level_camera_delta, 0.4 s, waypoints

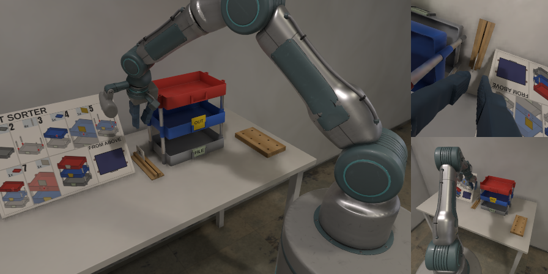R -227 491 958, -16 94 30, -82 4 -57, 17. Camera 1465, 0 49 87, 100 0 0

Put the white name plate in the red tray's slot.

R491620532490499493500
